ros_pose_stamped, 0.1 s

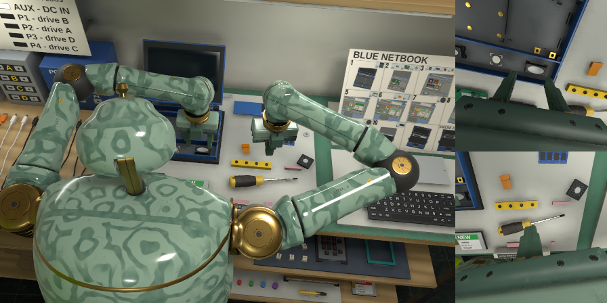R 403 -274 973, 5 1 -100, 17 -99 0, 0. L 458 -74 909, 1 -1 -100, 0 -100 1, 52. Base. Camera -261 -186 1842, 60 2 -80, 8 -100 3
right_pose: {position: {x: 0.4031, y: -0.2740, z: 0.9734}, orientation: {x: -0.996, y: -0.085, z: -0.027, w: 0.004}}
right_gripper: {position: 0.0000}
left_pose: {position: {x: 0.4580, y: -0.0738, z: 0.9090}, orientation: {x: 1.000, y: 0.002, z: 0.006, w: 0.005}}
left_gripper: {position: 0.0518}
base: {forward: 0.0000, left: 0.0000, turn_left: 0.000}

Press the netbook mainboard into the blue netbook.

right_pose: {position: {x: 0.4030, y: -0.2737, z: 0.9735}, orientation: {x: -0.996, y: -0.085, z: -0.028, w: 0.004}}
left_pose: {position: {x: 0.4297, y: -0.0395, z: 0.9185}, orientation: {x: 1.000, y: 0.003, z: 0.005, w: 0.005}}
base: {forward: 0.0000, left: 0.0001, turn_left: 0.000}
